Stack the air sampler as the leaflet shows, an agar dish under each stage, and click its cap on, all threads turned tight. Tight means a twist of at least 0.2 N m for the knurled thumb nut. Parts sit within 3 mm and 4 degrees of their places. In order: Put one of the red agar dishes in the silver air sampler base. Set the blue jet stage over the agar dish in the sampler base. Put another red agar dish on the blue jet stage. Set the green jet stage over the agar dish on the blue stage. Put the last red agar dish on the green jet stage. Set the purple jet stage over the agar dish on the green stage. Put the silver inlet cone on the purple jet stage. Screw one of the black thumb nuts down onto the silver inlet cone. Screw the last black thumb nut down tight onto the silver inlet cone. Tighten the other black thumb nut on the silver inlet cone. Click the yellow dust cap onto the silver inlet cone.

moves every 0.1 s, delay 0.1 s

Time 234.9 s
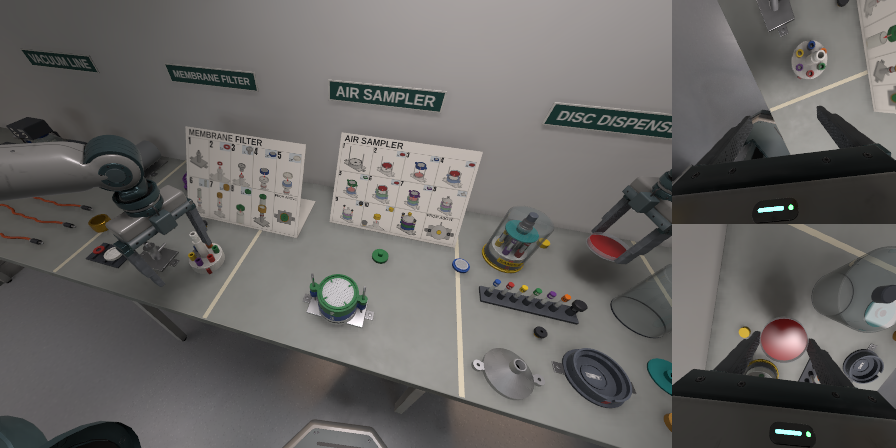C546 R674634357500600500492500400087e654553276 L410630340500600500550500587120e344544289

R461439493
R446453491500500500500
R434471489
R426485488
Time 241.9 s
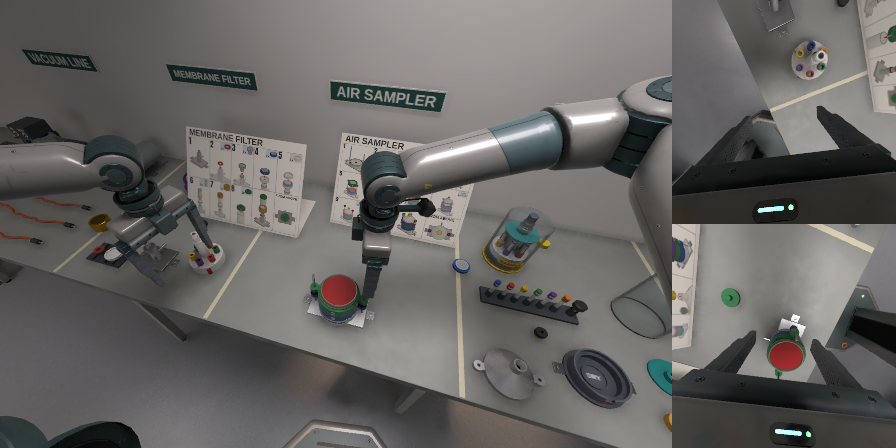C546 R520633335499600500491500400102e601540325 L410630340500600500550500587120e345544289

R577487508e562493460
R577487509
R578487509
R578487509
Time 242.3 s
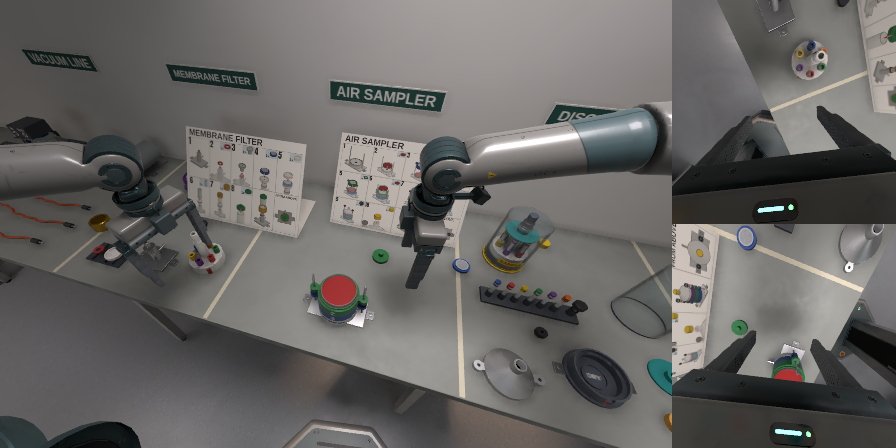C546 R543629338499600500491500400102e621537313 L410630340500600500550500587120e344544289

R578488508
R578488508e544500453
R577488508e539500454
R575488508e534499456
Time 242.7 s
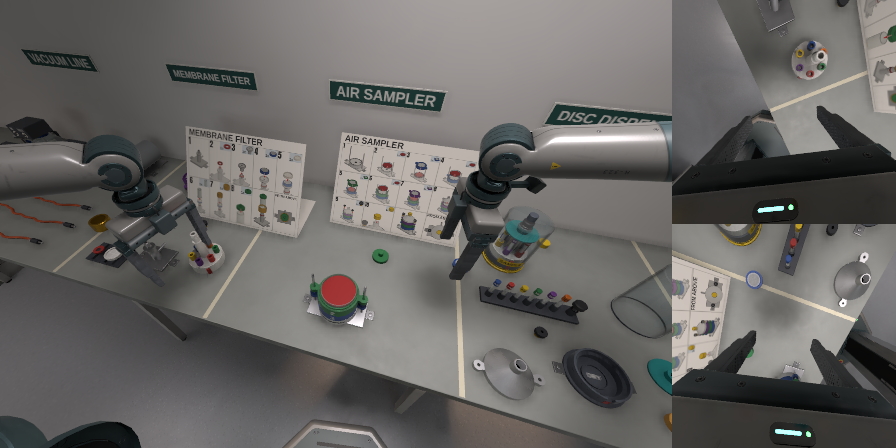C546 R566625341499600500491500400102e637538298 L410630340500600500550500587120e344544289

R569488508
R561489506
R550491505
R538493504
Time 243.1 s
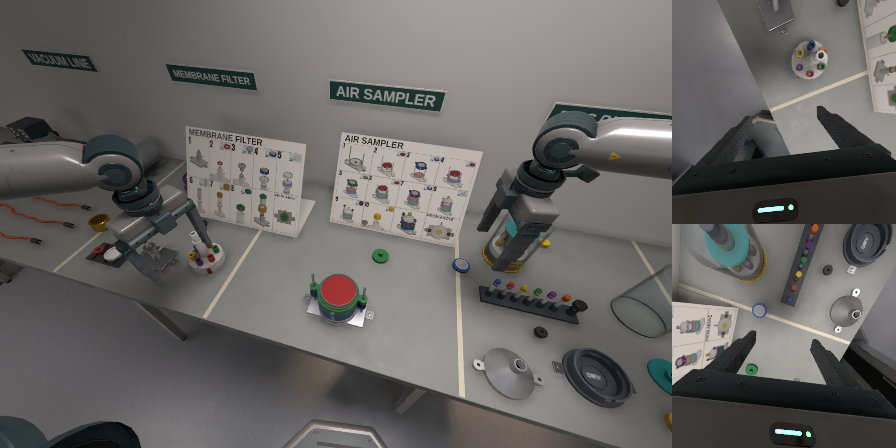C546 R586622344499600500491500400102e647538285 L410630340500600500550500587120e344544289

R526495502
R515497501
hold
hold
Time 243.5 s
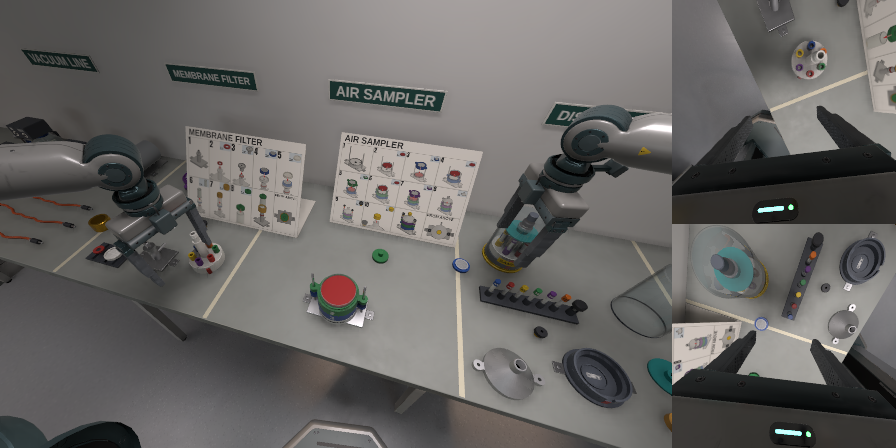C546 R598620345499600500491500400102e651539280 L410630340500600500550500587120e344544289

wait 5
R499499499
hold
hold
B500503497
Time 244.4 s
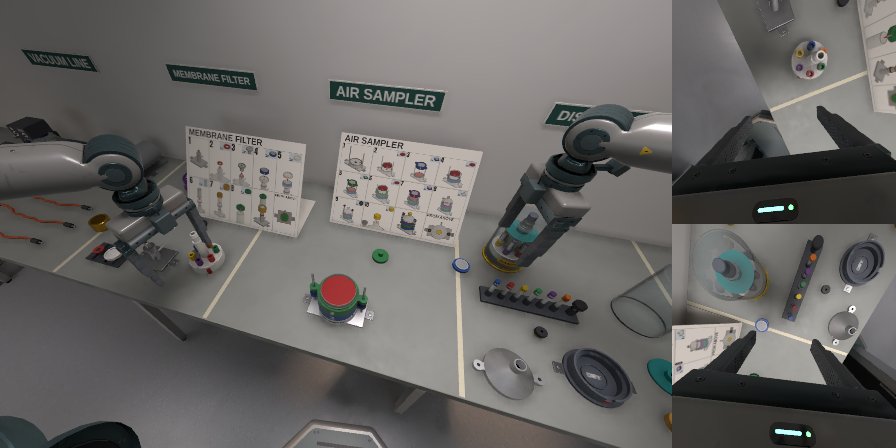C546 R598620345500600500491500400102e651539280 L410630340500600500550500587120e344544289

B501511489
B504523476
B506536463
R496499500 B508546451
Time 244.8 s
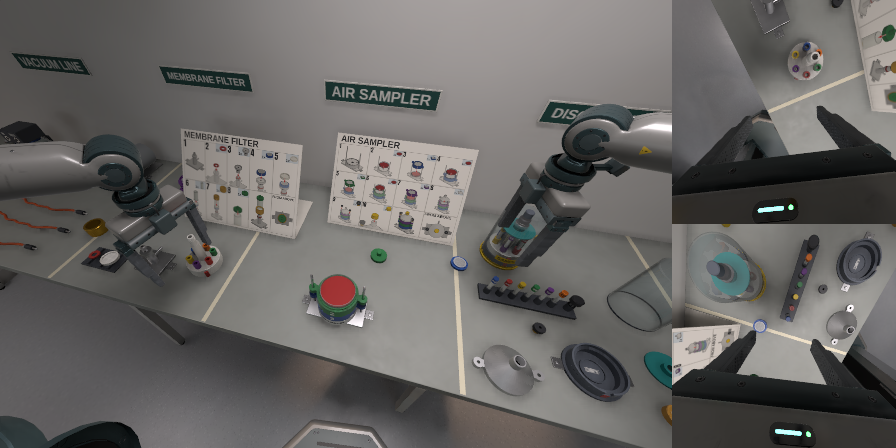C546 R598620346499600500491500400102e649539280 L409629340499600500550500587120e343544290

B509555443
B511561436
B512565431
B513566429
